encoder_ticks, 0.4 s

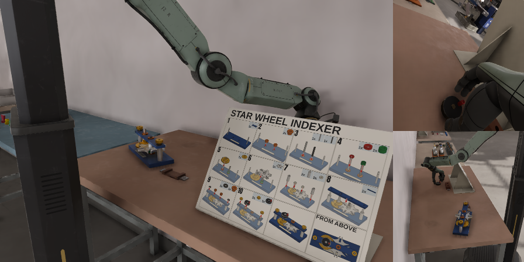R joints 13 33 45 -34 -93 113, 591 -244 34, 0 0 -100, -56 -83 0, 62, tips 19 16 148, 31 97 149, 9 97 150, -13 48 79. Torso joints 825. Base. Camera -150 -821 442, 47 84 -27, 87 -49 -1
2197,2425,2559,1657,994,3339,62,19,16,148,31,97,149,9,97,150,-13,48,79,825,0,0,2048

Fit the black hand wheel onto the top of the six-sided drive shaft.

2197,2441,2499,1658,1031,3365,62,19,16,148,31,97,149,9,97,150,-13,49,79,825,0,0,2048
